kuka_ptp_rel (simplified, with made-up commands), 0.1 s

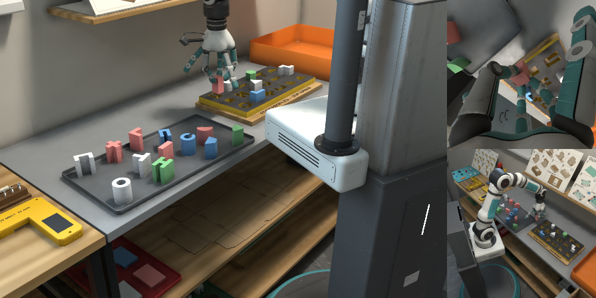R joints -17 20 109 0 51 90, 534 146 916, 0 0 -100, 30 -95 0, 26, tips 0 -21 147, 106 -35 135, 13 17 147, -12 17 147, -106 -35 135. Torso joints 604. Base. Camera -677 764 1410, 78 -41 -48, -47 -88 -2

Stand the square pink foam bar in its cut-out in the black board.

PTP_REL {A1 1.89, A2 0.75, A3 -0.51, A4 0.14, A5 -0.21, A6 -3.03}
GRIP(11.8)
